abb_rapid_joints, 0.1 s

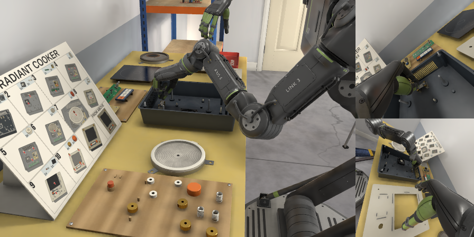R joints 85 88 -79 116 112 -63 -34, 383 -321 200, 1 0 -100, 53 85 1, 96, tips 15 -12 123, 21 106 124, 4 106 125, -13 107 122, -28 104 102. L joints 33 1 -46 95 -12 -82 46, 541 -21 50, 23 0 -97, -97 1 -23, 0, tips 14 -43 124, 16 -53 126, 6 -44 70, -10 -41 62, -22 -39 57. Torso joints 352. Base. Camera 298 963 506, 17 -87 -47, -98 -19 0
T_ROB_R: MoveAbsJ [85.2,88.1,-78.9,116.1,112.1,-63.4,-33.5], vmax, fine, tool0;
T_ROB_R: g_MoveTo 96.0;
T_ROB_R: Set_thumb [15.0,-12.1,123.1];
T_ROB_R: Set_index [21.1,105.6,124.2];
T_ROB_R: Set_middle [4.0,106.3,125.3];
T_ROB_R: Set_ring [-12.5,106.7,121.6];
T_ROB_R: Set_little [-28.1,104.4,102.2];
T_ROB_L: MoveAbsJ [32.9,0.6,-46.1,94.8,-11.7,-82.1,46.1], vmax, fine, tool0;
T_ROB_L: g_MoveTo 0.0;
T_ROB_L: Set_thumb [13.7,-42.9,124.0];
T_ROB_L: Set_index [16.4,-53.0,125.9];
T_ROB_L: Set_middle [6.4,-44.0,70.0];
T_ROB_L: Set_ring [-10.2,-41.2,62.4];
T_ROB_L: Set_little [-21.8,-39.3,56.7];
Set_torso [351.8];
Set_base [0.0,0.0,0.0];

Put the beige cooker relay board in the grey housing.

T_ROB_R: Set_thumb [14.9,-12.0,123.1];
T_ROB_L: MoveAbsJ [33.5,0.3,-45.7,95.5,-11.4,-83.3,45.5], vmax, fine, tool0;
T_ROB_L: Set_thumb [15.7,-51.9,121.0];
T_ROB_L: Set_index [18.0,-41.5,121.8];
T_ROB_L: Set_middle [6.4,-44.0,69.6];
T_ROB_L: Set_ring [-10.3,-41.3,62.5];
T_ROB_L: Set_little [-21.0,-39.8,56.2];
Set_base [-0.1,0.0,0.0];
